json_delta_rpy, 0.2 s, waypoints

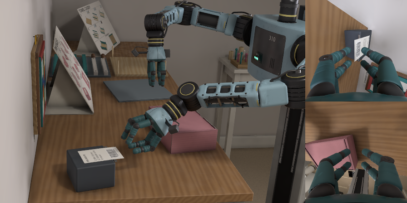R 485 -143 152, 0 24 -97, -19 -95 -24, 25, tips 18 -20 131, 19 21 131, -19 21 131, -19 -21 131. L 699 248 103, 82 6 -57, 57 4 82, 22, tips 18 19 131, 19 -19 131, -19 -19 131, -19 19 131. Base. Camera 1061 1380 661, -33 -88 -34, -94 33 6

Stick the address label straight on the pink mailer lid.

{"right": {"position": {"x": 0.3, "y": 0.2, "z": -0.1}, "thumb": {"thumb_x": 0.0, "thumb_y": -0.2, "thumb_z": 0.1}, "index": {"index_x": 0.0, "index_y": 0.1, "index_z": 0.4}, "middle": {"middle_x": 0.0, "middle_y": 0.4, "middle_z": 0.5}, "ring": {"ring_x": 0.0, "ring_y": -0.4, "ring_z": 0.4}}, "left": {"position": {"x": 22.7, "y": -0.7, "z": -21.3}, "rotation": {"roll": -0.1, "pitch": -4.5, "yaw": -0.8}, "thumb": {"thumb_x": 0.0, "thumb_y": -0.1, "thumb_z": 0.0}, "index": {"index_x": 0.0, "index_y": 0.2, "index_z": 0.0}, "middle": {"middle_x": 0.0, "middle_y": -0.4, "middle_z": 0.3}, "ring": {"ring_x": 0.0, "ring_y": -0.2, "ring_z": 0.0}}}
